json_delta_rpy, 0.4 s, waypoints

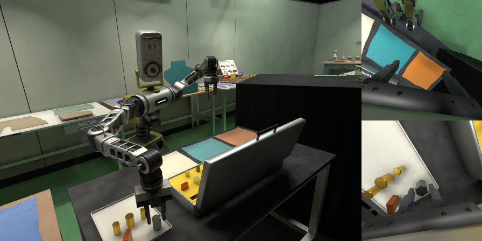R 466 -537 47, 0 1 -100, 67 75 0, 37. L 299 280 282, 0 0 -100, 0 100 0, 110. Base. Camera 855 -955 557, -52 80 -31, 85 53 -6

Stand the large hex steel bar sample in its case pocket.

{"right": {"position": {"x": 0.1, "y": 0.2, "z": -10.0}}, "left": {"position": {"x": 0.0, "y": -0.1, "z": 0.3}}}
